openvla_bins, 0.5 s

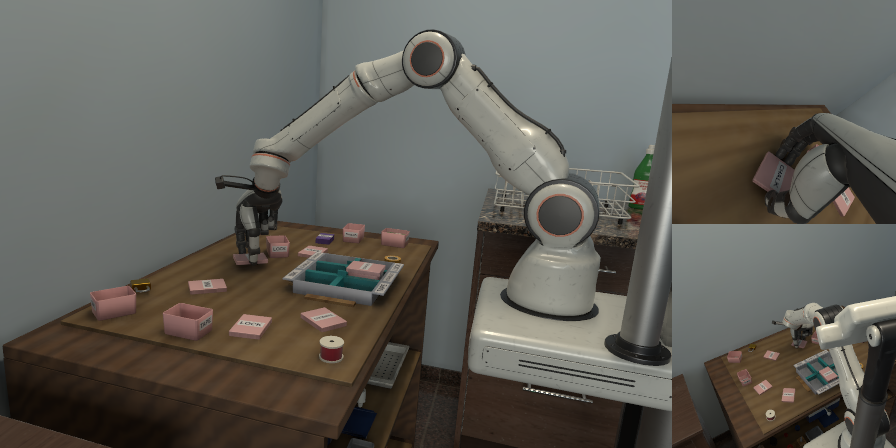R -220 72 1367, -4 97 25, -34 -24 91, 56, tips 22 24 176, 34 102 178, 9 101 178, -14 57 89, -30 56 80. Base. Camera 459, 4 -97 -25

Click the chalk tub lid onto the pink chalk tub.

183 85 152 131 152 133 76 128 128 128 128 128 128 128 128 128 128 129 126 128 129 127 128 128 128
